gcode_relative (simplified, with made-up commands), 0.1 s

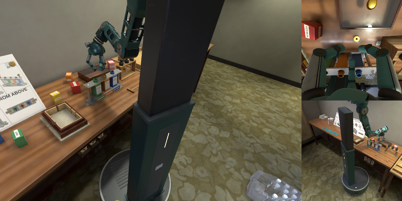R 472 54 136, -3 -1 -100, -18 -98 1, 41, tips 0 -29 152, 25 14 151, -25 14 151. Base. Camera -463 367 634, 61 -51 -61, -57 -82 12

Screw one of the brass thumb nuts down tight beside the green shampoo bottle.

G91 G1 X2.0 Y-5.6 Z-19.0 A0.0 B-0.2 C-0.7 S39.9
